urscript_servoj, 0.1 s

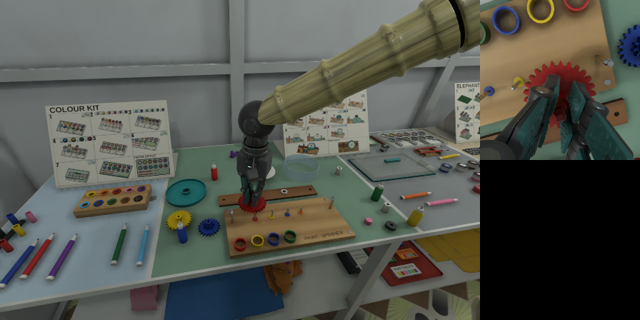R joints 153 30 32 126 -49 -55 90, 567 -150 895, 0 1 -100, 59 81 1, 13. Torso joints 435. Base. Camera 137 -20 1305, 82 -18 -54, -21 -98 0
servoj([2.6727, 0.5320, 0.5617, 2.1968, -0.8516, -0.9586, 1.5778])
rq_move(225)
set_torso([0.435])
set_base([0.000, 0.000, 0.0000])

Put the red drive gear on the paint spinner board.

servoj([2.6858, 0.5355, 0.5394, 2.2402, -0.8659, -0.9404, 1.6240])
rq_move(255)
set_base([0.000, 0.000, 0.0003])
